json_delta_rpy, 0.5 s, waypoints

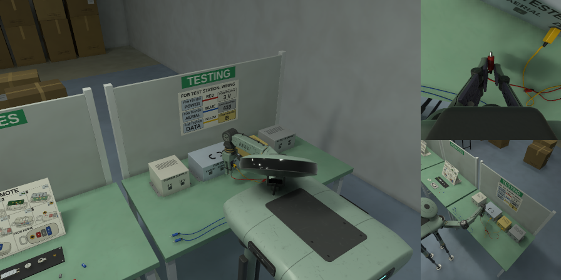R 769 -230 903, 0 0 -100, 33 -94 0, 12. Base. Camera -446 599 1966, 75 -43 -50, -51 -86 -2

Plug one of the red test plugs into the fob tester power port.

{"arm": {"position": {"x": 44.7, "y": 67.2, "z": -29.7}, "rotation": {"roll": 0.4, "pitch": 0.2, "yaw": -18.5}, "grip": 0.06}}
